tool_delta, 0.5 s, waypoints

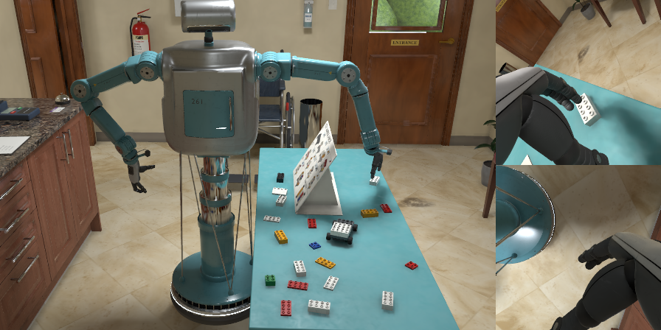R -454 940 1993, 44 55 71, -35 83 -43, 96, tips 15 -12 123, 21 106 124, 4 106 125. L 559 896 1964, -1 100 -1, -46 -1 -89, 76, tips 15 -1 124, 21 -92 125, 4 -92 125. Base. Camera 1707, 0 40 92, 100 0 0

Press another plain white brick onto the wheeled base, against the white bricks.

R500500500t500500500i500500500m500500500 L488423544501500500501t500501500i500500500m500500500 B500500500
